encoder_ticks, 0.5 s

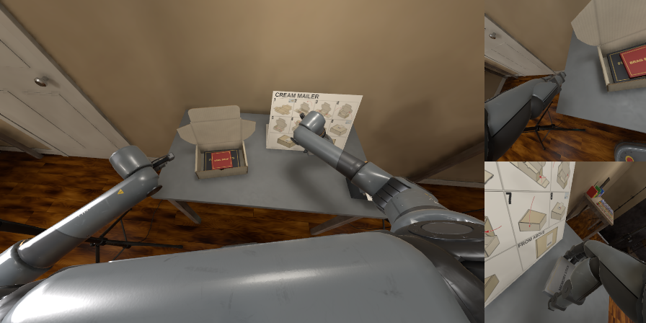R joints 24 45 -40 82 23 -96 119, 546 -414 881, -5 5 -100, -1 -100 -5, 81, tips 18 -1 124, 28 96 125, 6 97 124, -17 92 121. L joints -2 62 -31 133 27 -86 82, 413 264 955, -24 -14 -96, -83 -48 28, 29, tips 58 -103 74, 33 -143 97, 6 -153 101, -22 -144 97. Torso joints 784. Base. Head -6 58. Camera 119 -7 1524, 53 -5 -85, -10 -99 0
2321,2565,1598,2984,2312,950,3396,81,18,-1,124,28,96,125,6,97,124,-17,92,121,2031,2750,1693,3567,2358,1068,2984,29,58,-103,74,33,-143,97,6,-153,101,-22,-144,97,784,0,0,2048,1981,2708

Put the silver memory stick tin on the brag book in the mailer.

2360,2531,1537,3103,2381,992,3192,66,19,9,126,27,87,126,6,95,124,-17,93,121,2031,2751,1696,3569,2361,1067,2984,29,58,-103,74,33,-143,97,6,-152,102,-22,-144,98,783,0,0,2048,1981,2708
